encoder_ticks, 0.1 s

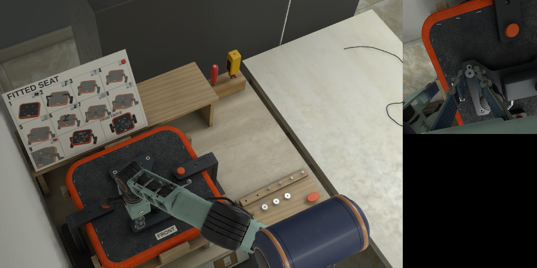R joints -74 38 -45 98 31 57 108, 410 336 290, 0 0 -100, 100 0 0, 21. Torso joints 409. Base. Camera -265 526 1865, 46 -27 -84, -47 -88 3
1207,2477,1538,3163,2400,2700,3274,21,409,0,0,2048

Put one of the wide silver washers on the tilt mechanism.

1210,2487,1544,3160,2405,2694,3275,12,409,0,0,2048
